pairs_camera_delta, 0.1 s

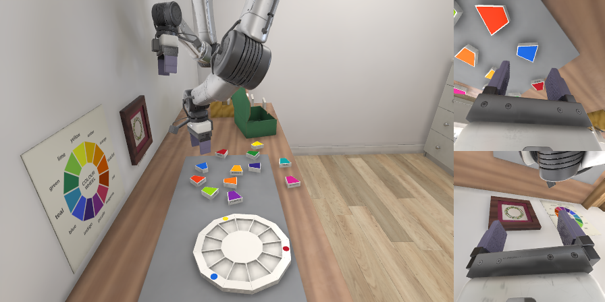R -200 -270 872, -4 98 18, 42 18 -89, 94. L -95 -17 943, 3 89 45, -50 -38 78, 66. Base. Camera 514, -4 -89 -45

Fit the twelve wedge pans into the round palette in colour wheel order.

L: position x=+1 y=+6 z=+2 grip=-8 | base forward=+0 left=+0 turn_left=+0.0
